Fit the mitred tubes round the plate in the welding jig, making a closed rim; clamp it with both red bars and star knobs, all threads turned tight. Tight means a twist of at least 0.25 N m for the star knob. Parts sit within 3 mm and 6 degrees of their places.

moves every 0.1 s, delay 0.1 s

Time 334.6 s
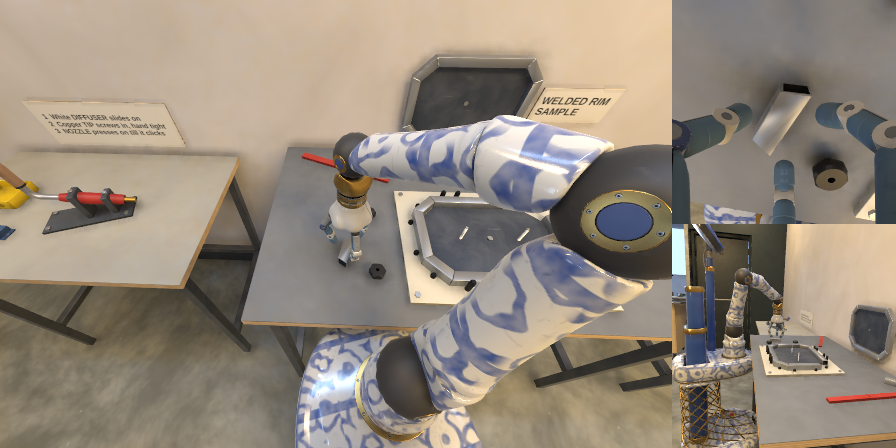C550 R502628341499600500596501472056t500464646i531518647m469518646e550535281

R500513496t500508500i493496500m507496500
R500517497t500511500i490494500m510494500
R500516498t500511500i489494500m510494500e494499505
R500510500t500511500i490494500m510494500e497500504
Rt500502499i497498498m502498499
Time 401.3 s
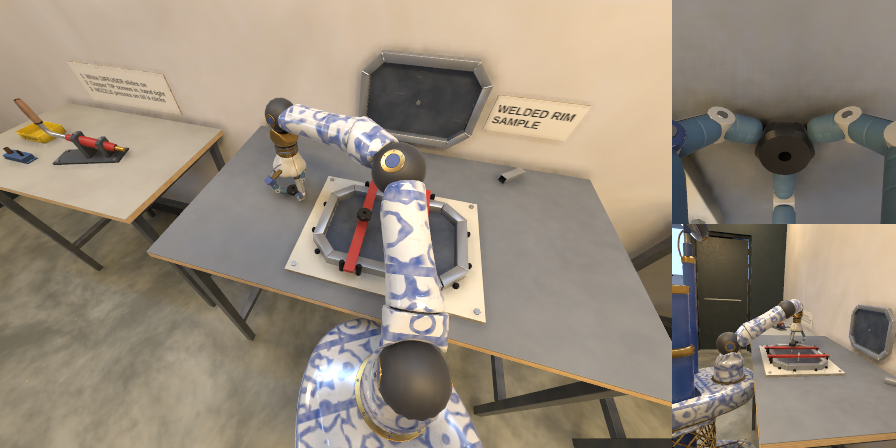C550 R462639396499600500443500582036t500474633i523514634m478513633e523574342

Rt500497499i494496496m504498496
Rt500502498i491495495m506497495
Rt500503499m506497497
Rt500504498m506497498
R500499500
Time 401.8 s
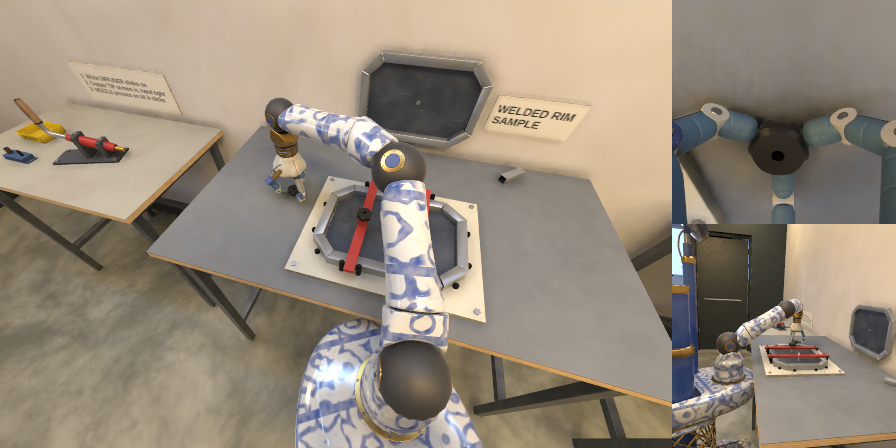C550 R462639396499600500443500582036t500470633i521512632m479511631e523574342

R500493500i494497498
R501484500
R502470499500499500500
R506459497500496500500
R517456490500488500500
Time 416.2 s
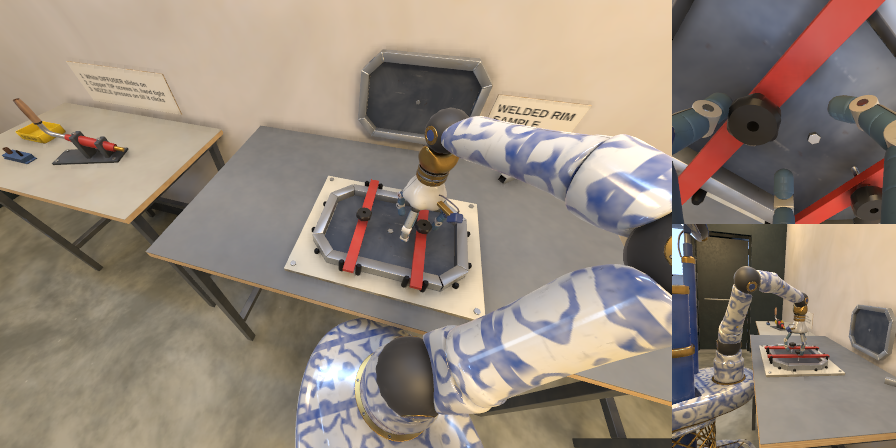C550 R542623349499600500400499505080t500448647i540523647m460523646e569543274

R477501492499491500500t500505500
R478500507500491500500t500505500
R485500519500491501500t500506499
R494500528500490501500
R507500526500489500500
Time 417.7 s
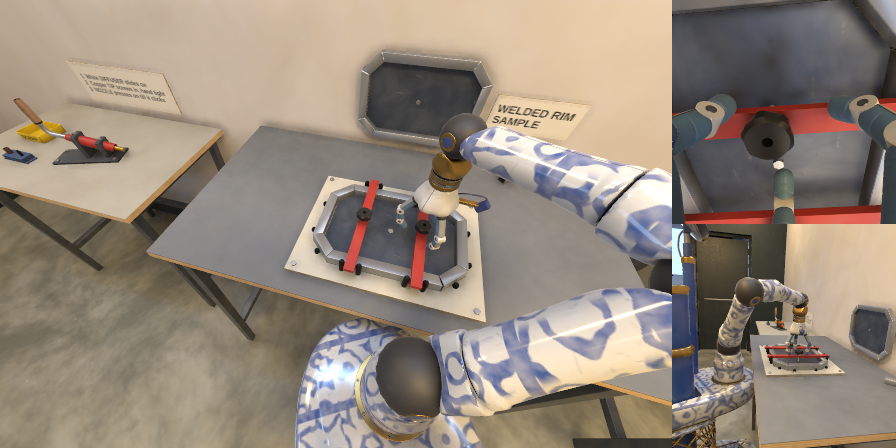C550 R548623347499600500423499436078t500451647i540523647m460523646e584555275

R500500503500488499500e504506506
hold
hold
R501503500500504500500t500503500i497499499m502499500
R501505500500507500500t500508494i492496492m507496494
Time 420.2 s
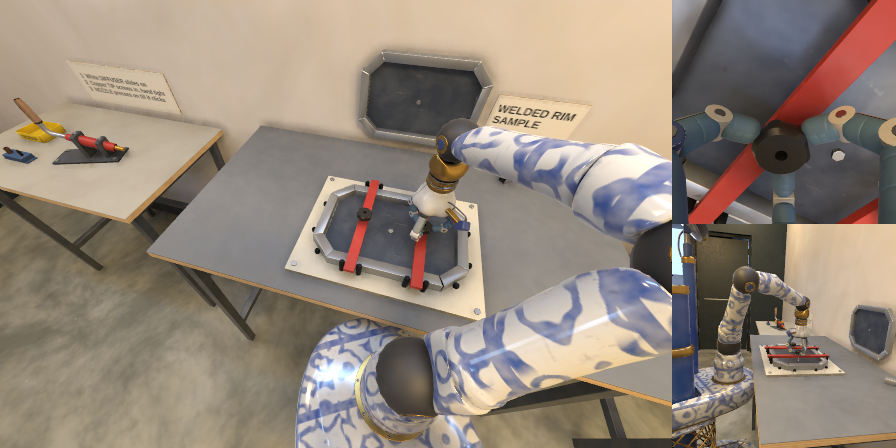C550 R549627350500600500401500514034t500473633i521510632m479512632e568542274

R501499499501556500500
R501499499501556500500i487496494
R501499498500556500500
R501499498500555500500
R500499498500555500500
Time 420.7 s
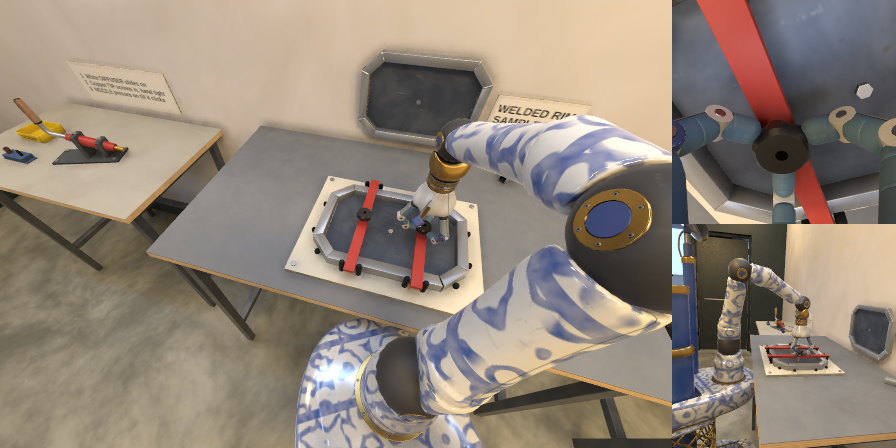C550 R549627350500600500469500595034t500473633i521511632m479512633e547533275

R500499498500555501500
R500499499500555501500
R500499498500555500500m512492492
R499499498500556500500i487496493
R499499499501556500500
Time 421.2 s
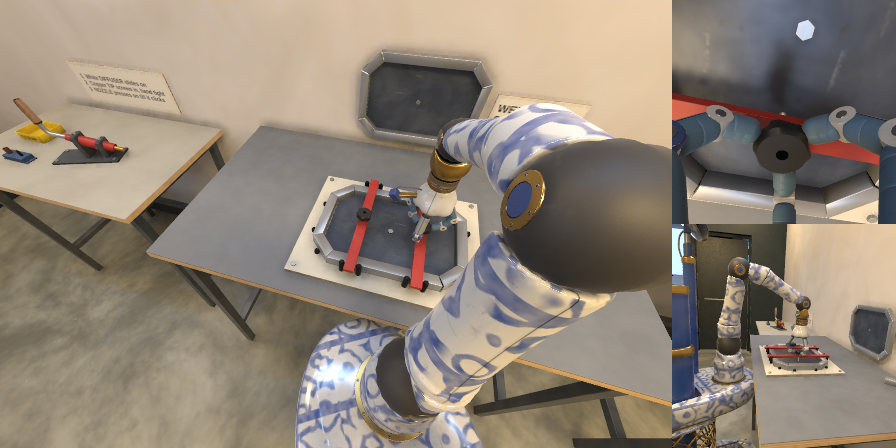C550 R549627350499600500563501578034t500473633i521511633m479512633e536531277

R499499499501556500500
R498499499500556500500
R498499499500555500500
R498499499500556500500i486498493m510490493
R498499499500557500500i485500493m509488493
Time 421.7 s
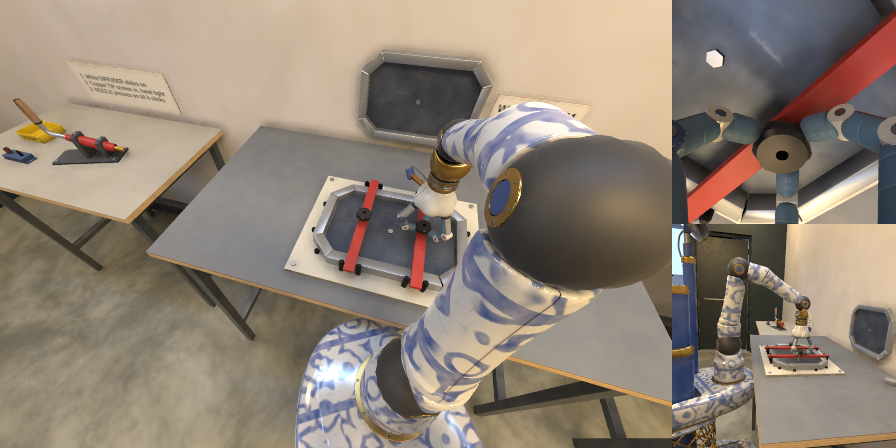C550 R549627350500600500599500489034t500473632i522508633m481515633e533531277

R498499499500552501500i484502493m507485493
R497499498500534500500i484505493
Ri484507494m505482493
R499500500500496500500m503481493
R499500501i487502494
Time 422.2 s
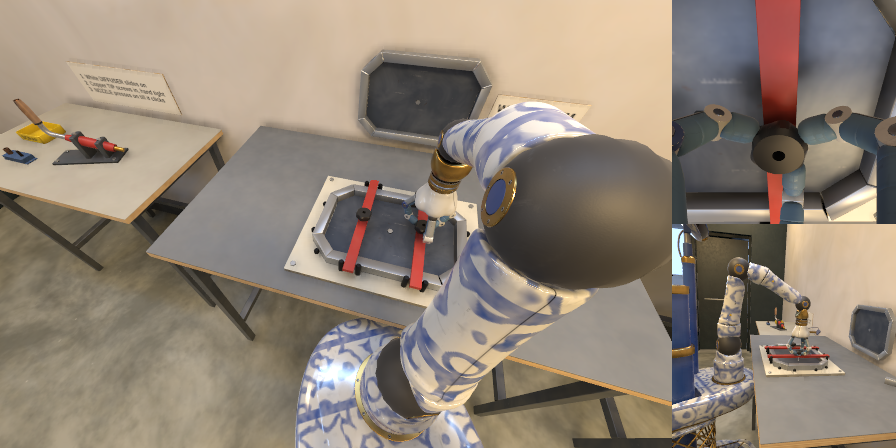C550 R549627350500600500569500428033t500472633i520509632m485518632e533531278

Rt500505498i489500495
Ri492499496
hold
Rt500504499i494499497m503488495
R497499501t500501500i498500499m501496499
R497498501t500499500i500501500m499500500
Rt500499502i501501500m499500500
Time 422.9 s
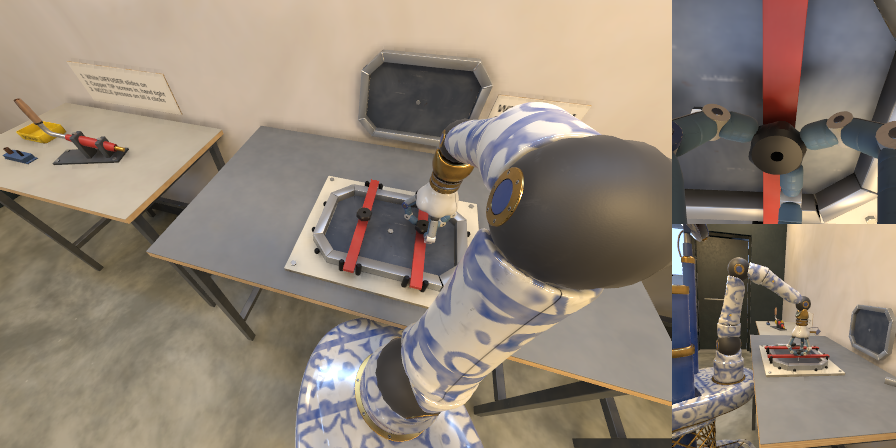C550 R550627350499600500573501432034t500471633i518512632m483517633e534531278

R498499500500501500500t500498503i501501499m498499499
R498499500t500498503i501501499m498499499
R499498500t500494507i507503500m492501500
R499493500t500488511i516508511m485505509
R499486500t500483509i518509514m476507515
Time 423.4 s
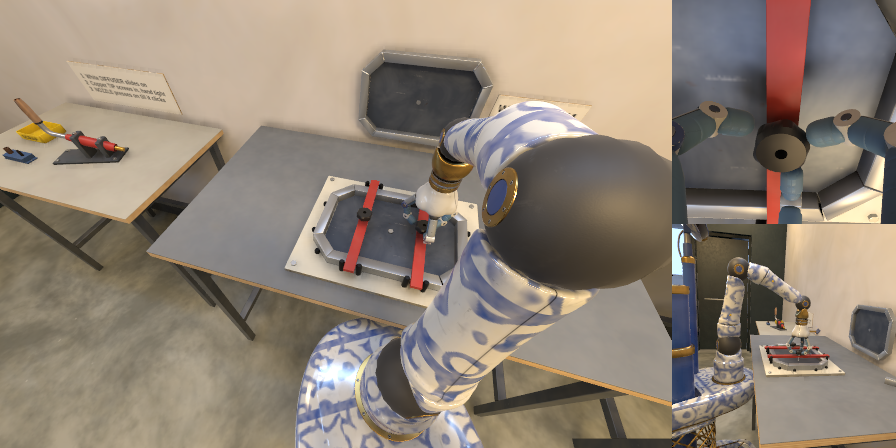C550 R549627350499600500573501431041t500467637i521514632m480519632e533531277

R499472499t500485505i516509512m483505512
R499459496t500490502i509504506e456500497
R497448490t500498501i503501502m499499501e447503495
R494443484t500502499e451505493
R493448481t500503499m500499500e462506492
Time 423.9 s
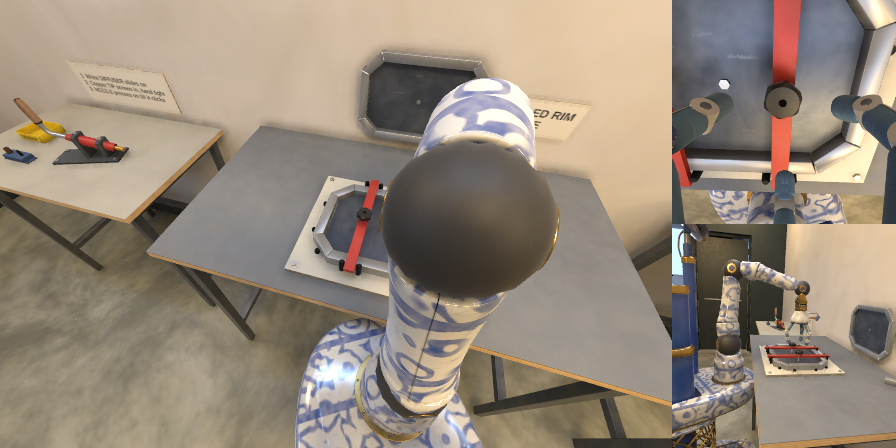C550 R549607348499600501572501431082t500449648i542524647m458525646e515531276

R494457482499500500500e475505493
R496470487e487503495
R498482492499500500500e494501497
R500492496e499501499
hold
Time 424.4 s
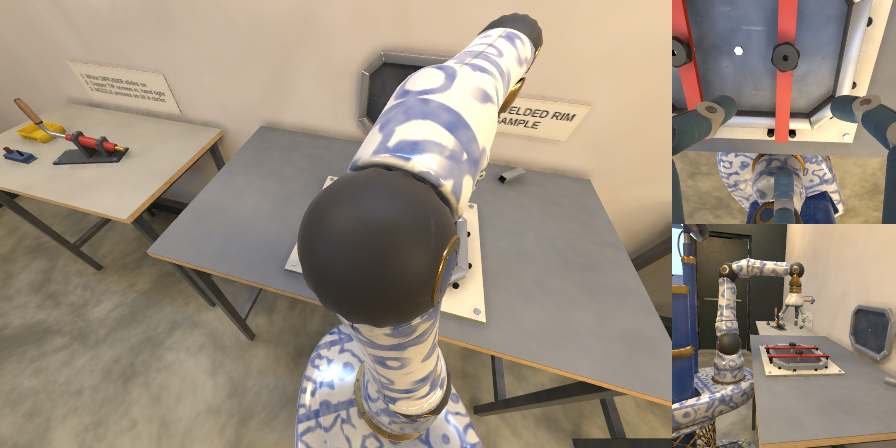C550 R546590341500600501573501431080t500452647i541524647m458524646e502533273

hold
hold
hold
hold
hold
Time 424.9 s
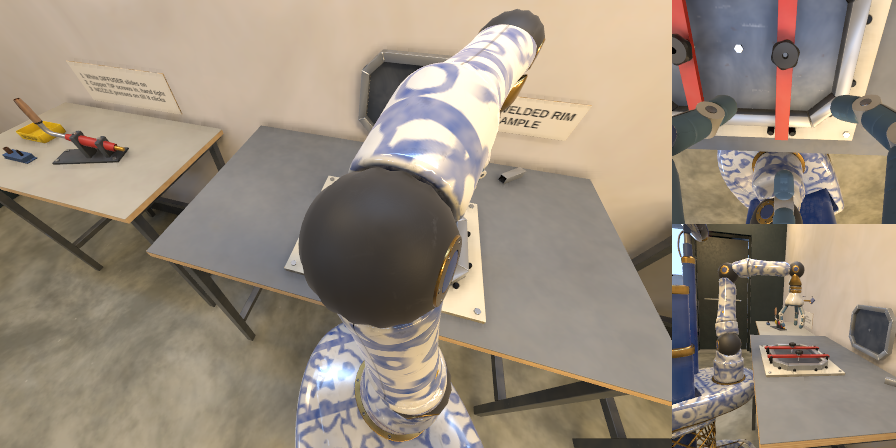C550 R546589341500600500573500431080t500452647i541524647m458524646e502533273

hold
hold
hold
hold
hold
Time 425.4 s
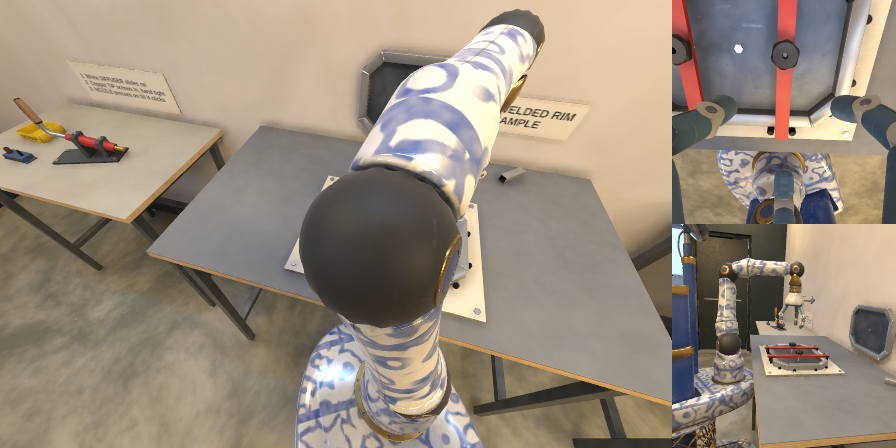C550 R546589341500600500573500431080t500452647i541524647m458524646e502533273

done
